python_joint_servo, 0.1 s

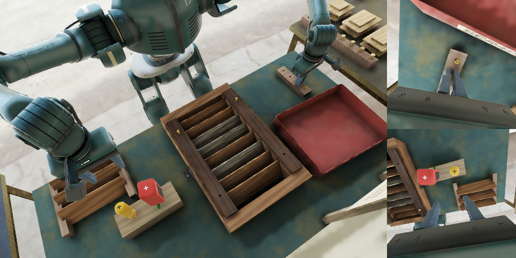R joints 134 59 -118 93 -68 100 -149, 445 -354 276, 0 0 -100, -1 -100 0, 56. L joints 90 79 -102 113 -95 79 -141, 383 381 38, 0 0 -100, 9 -100 0, 8. Torso joints 336. Base. Camera 708 -236 743, -46 19 -87, 51 86 -8
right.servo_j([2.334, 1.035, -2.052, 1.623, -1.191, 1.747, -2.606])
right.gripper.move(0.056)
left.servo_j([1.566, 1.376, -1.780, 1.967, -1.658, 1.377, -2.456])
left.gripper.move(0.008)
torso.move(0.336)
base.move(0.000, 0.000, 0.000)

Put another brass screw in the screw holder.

right.servo_j([2.333, 1.033, -2.052, 1.621, -1.191, 1.747, -2.606])
left.servo_j([1.554, 1.372, -1.785, 1.961, -1.665, 1.362, -2.457])
left.gripper.move(0.000)
